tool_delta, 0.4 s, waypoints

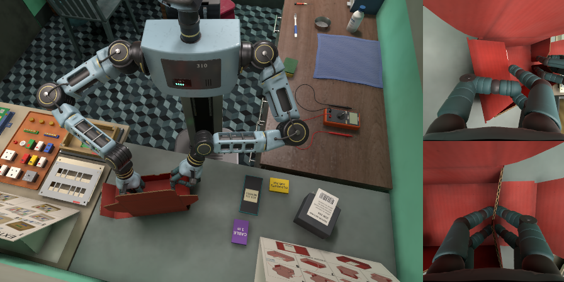R -327 999 301, 3 95 -31, -99 0 -10, 0, tips 18 -5 130, 19 9 131, -19 8 130, -19 -6 129. L -140 961 323, -41 81 -41, -91 -41 10, 0, tips 19 32 131, 19 21 84, -19 -36 132, -19 26 130. Base. Camera 1834, -3 88 47, 100 3 0

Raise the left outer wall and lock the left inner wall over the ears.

R499501505500500500500t500507497i500488495m500483492r500515492 L499504508504500501500t500500500i500500500m500512498r500499500 B500500499
